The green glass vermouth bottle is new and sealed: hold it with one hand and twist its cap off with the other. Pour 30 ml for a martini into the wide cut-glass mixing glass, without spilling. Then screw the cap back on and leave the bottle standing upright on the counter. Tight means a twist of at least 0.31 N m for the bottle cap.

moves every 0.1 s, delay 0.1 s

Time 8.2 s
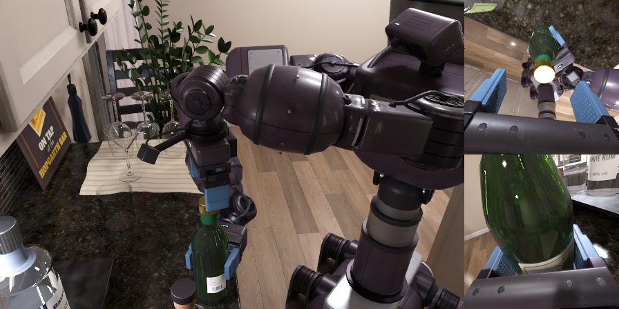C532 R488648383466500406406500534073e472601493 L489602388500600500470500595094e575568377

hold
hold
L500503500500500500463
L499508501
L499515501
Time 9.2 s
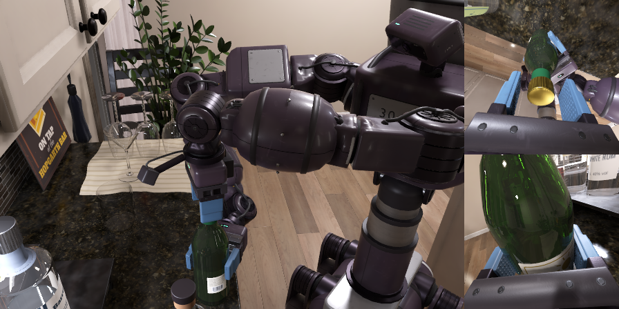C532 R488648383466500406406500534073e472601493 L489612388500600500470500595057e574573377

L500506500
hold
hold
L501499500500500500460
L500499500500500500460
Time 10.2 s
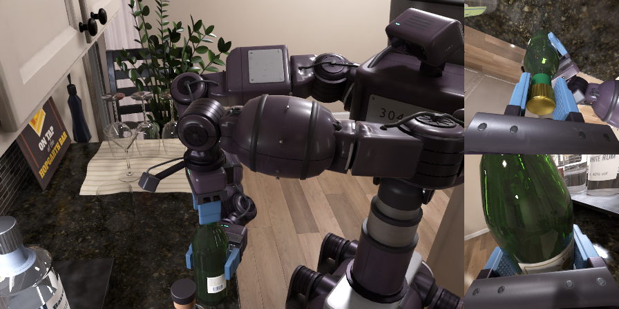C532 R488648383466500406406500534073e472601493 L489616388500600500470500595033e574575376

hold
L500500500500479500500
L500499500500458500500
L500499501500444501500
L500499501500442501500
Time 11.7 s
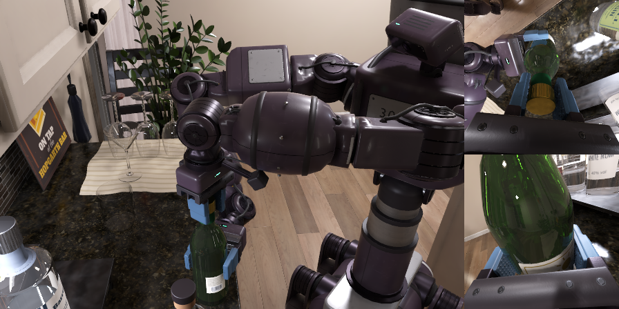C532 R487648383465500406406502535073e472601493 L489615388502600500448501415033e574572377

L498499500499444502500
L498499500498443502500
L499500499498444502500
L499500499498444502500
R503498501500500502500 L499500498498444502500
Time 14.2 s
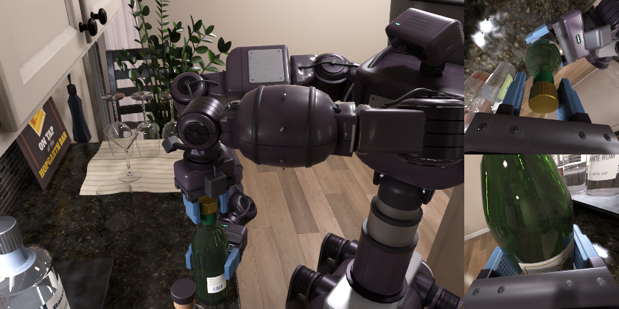C532 R488648383465500406406500535073e472601493 L489615388500600500585500553045e575567378

L501500502500545500500
L500500500500546500500
L500500500500546500500
L500500501500546500500
L501500501500546499500
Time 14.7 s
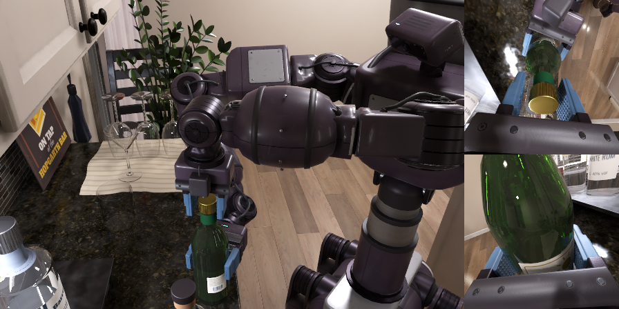C532 R488648383465500406406500535073e472601493 L489615389500600500598500482045e575569378

L501500501500536499460
L500499500500519500460
L500500500500506500460
L500499500500501500462
hold
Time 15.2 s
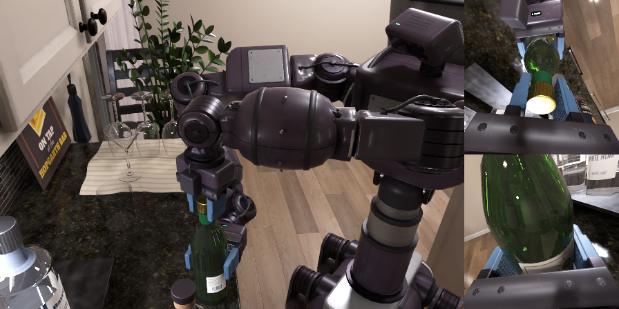C532 R487648383465500406406501535073e472601493 L489615389500600500578500438033e575570377

hold
L500500501500489501500
L500499501500470501500
L500499501500455501500
L500499501500449501500
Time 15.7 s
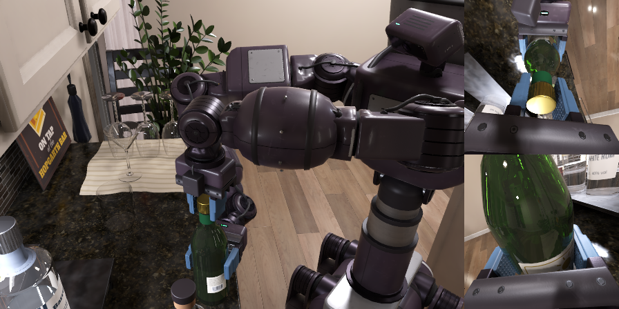C532 R487648383465500406406501535073e472601493 L489615389500600500591500458033e575569377

L500499501500448501500
L500499501500448501500
L500499501501448501500
L500498501501449501500
L500497501501449501500
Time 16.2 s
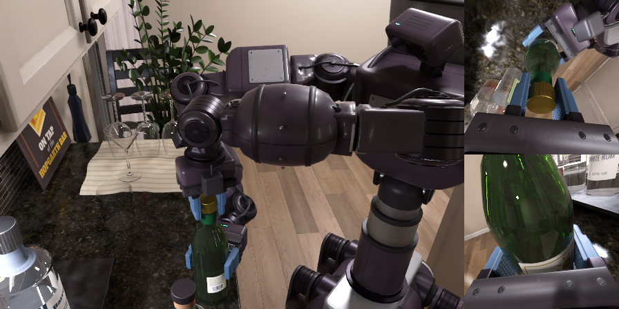C532 R487648384465500406406500535073e472601493 L489615389500600499590500543033e575567378

L499496501500449501500
L500497501500459501500e500499500
L500499501500478500500
hold
hold
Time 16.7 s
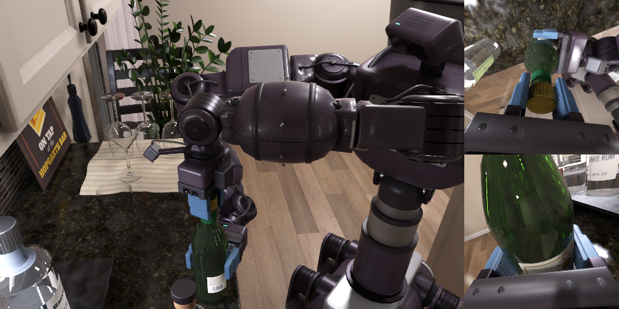C532 R488648383465500406406501535073e472601493 L489614389500600500547500588033e575566379

hold
L501494500
L501487500
L501477500
L503472501e502490501
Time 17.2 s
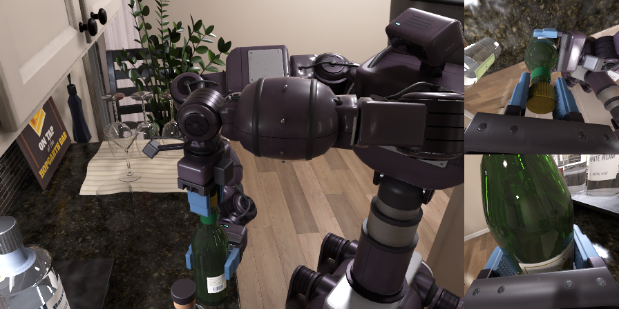C532 R488648383465500406406500535073e472601493 L489612389500600500547500588033e575565379

L510471502
L517476503
R501497500499500498500 L519483503
R501497501498500496500 L516490503
R499497503498500493500 L509496503
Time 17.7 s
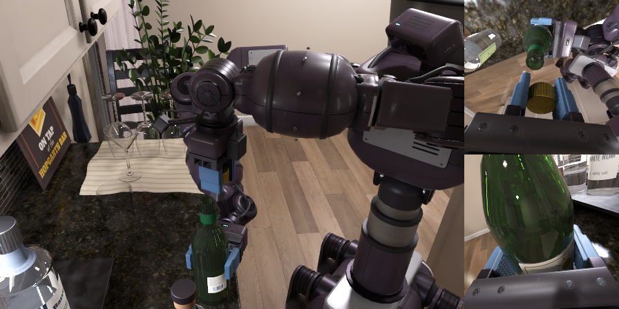C532 R488648383465500406406502535073e472601493 L495599390500600500547500588033e579558375

R497496505497500491500
R494494509496500489500 L500500501
R491494514494500487500
R487493520494500484500
R484494525493500482500e500492530
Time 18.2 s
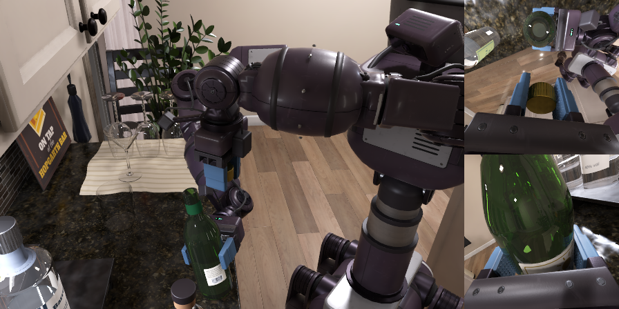C532 R485646388466500406408522534073e472601498 L496599390500600500547500588033e581557373

R480493530493500482500e502490534
R479494534493500482500e503487538
R477494536493500482500
R476495537493500482500
R475497536493500482500
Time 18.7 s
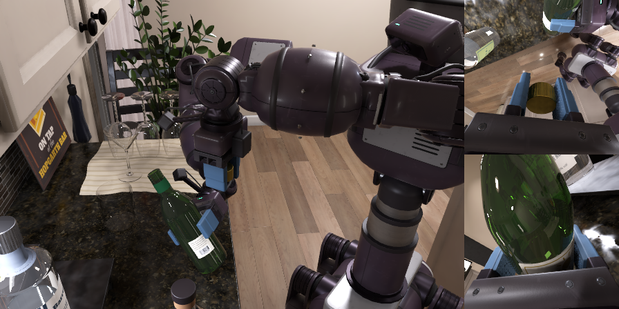C532 R476644402466500406419550530073e474596516 L496599390500600500547500588033e581557373

R476497536493500482500
R477498535493500482500
R479498532493500482500e508484523
R481499528493500482500e507487517
R485500523493500481500e506490514
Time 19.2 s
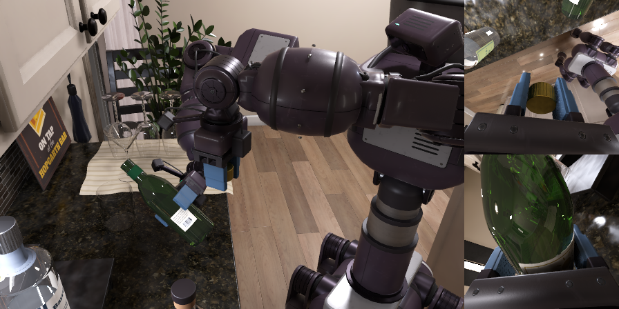C532 R464644421466500406441578521073e478590532 L496599391500600500547500588033e581557373

R489503518494501481500e505497511 L501500500
R492502511494500482500
R496503506494500483500
R499502502494500484500
R501503500495500486500
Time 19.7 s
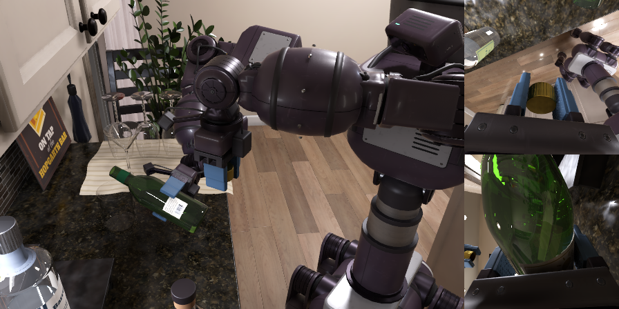C532 R459646428466500406468594512073e480588537 L496599390500600500547500588033e581557373

R500501499496500489500
R500501500497500492500
R500500500498500494500
hold
R501498500499500499500
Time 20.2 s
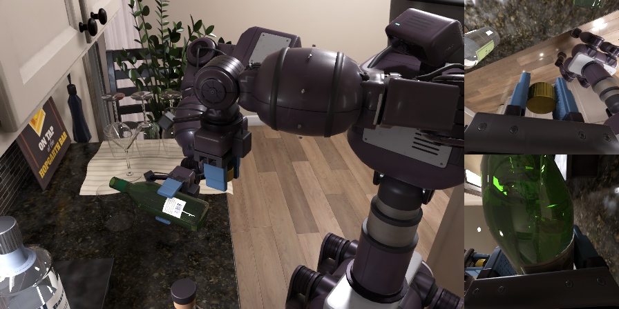C532 R459647428466500406484598506073e480589537 L496599390500600500547500588033e581557373

hold
hold
hold
R500499500
hold
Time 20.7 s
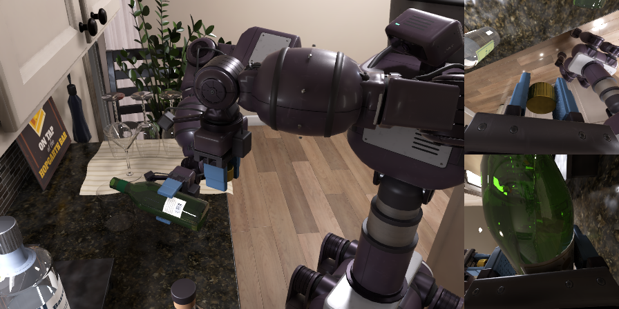C532 R459647428466500406484598506073e480589537 L496599390500600500547500588033e581557373

hold
hold
hold
hold
hold
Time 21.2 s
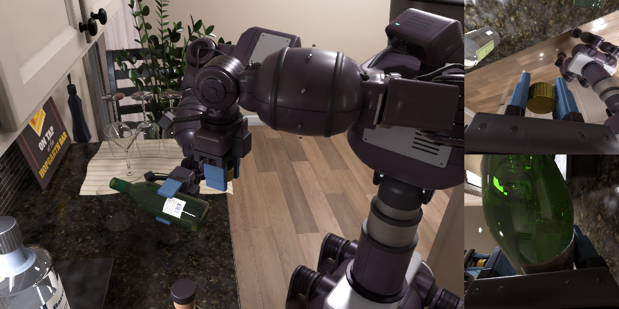C532 R459647428466500406484598506073e480589537 L496599390500600500547500588033e581557373

hold
hold
hold
hold
hold
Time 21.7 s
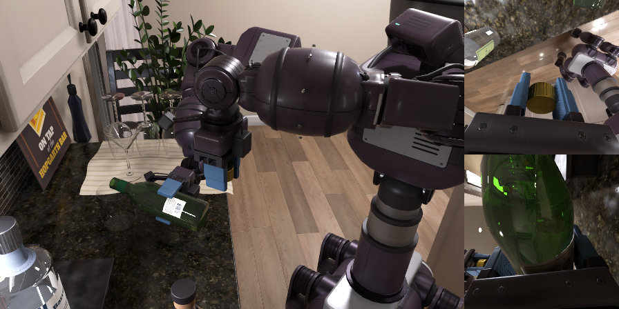C532 R459647428466500406484598506073e480589537 L496599390500600500547500588033e581557373

hold
hold
hold
hold
hold
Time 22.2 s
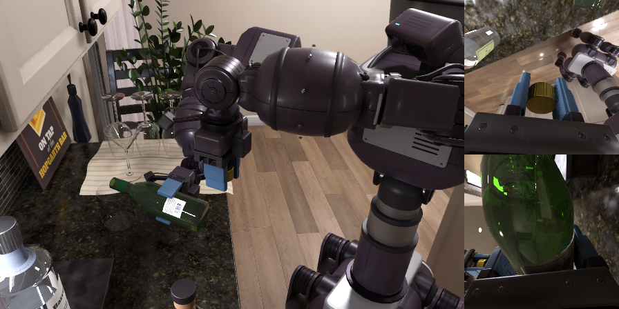C532 R459647428466500406484598506073e480589537 L496599390500600500547500588033e581557373

R501497500500500499500
R501496500499500498500
R501494500499500497500
R500493500498500496500
R500491500498500495500
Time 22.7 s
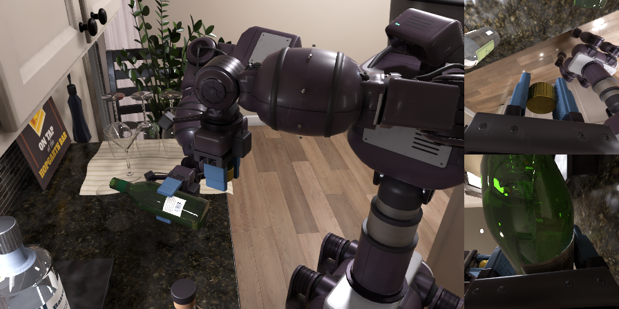C532 R459646428466500406486599505073e480589537 L496599390500600500547500588033e581557373

R501491500498500495500
R501491500498500495500
R501493500498500496500
R500494500499500497500
R500495500499500498500
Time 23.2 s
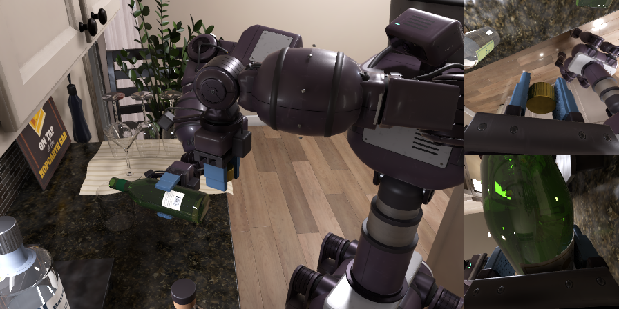C532 R459643428465500406494600502073e481587538 L496599390500600500547500588033e581557373

hold
hold
hold
hold
hold
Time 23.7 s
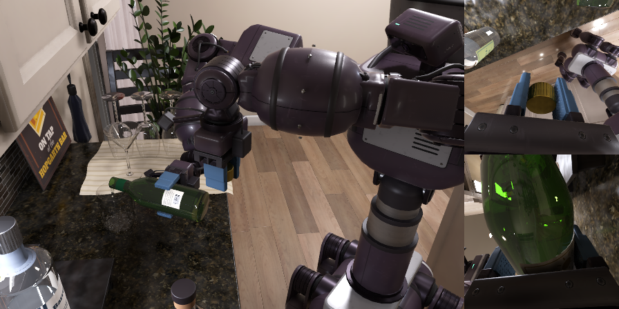C532 R459642428465500406496600501073e481587538 L496599390500600500547500588033e581557373

hold
hold
hold
hold
hold
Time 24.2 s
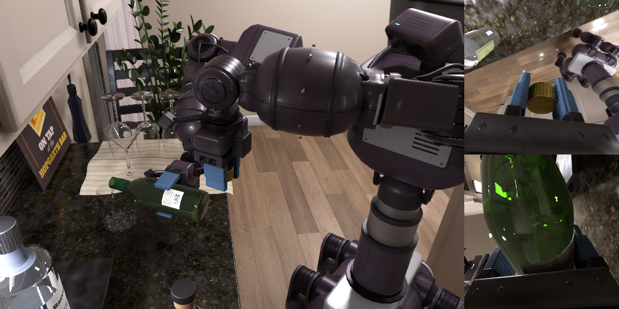C532 R459642428465500406496600501073e481587538 L496599390500600500547500588033e581557373

hold
hold
hold
hold
hold
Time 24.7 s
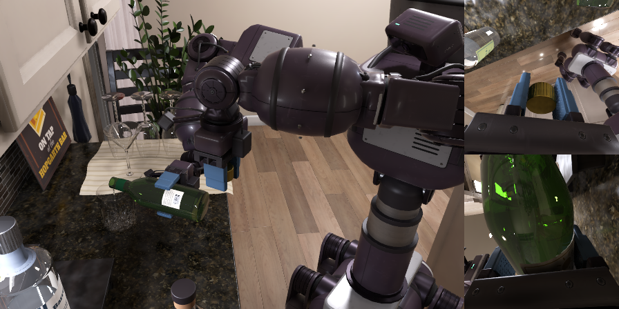C532 R459642428465500406496600501073e481587538 L496599390500600500547500588033e581557373

hold
hold
hold
hold
hold
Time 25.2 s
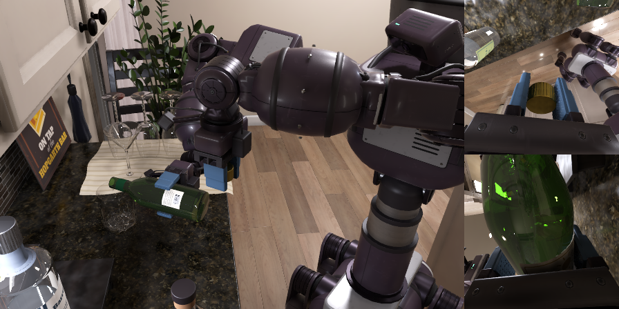C532 R459642428465500406496600501073e481587538 L496599390500600500547500588033e581557373

hold
hold
hold
hold
hold
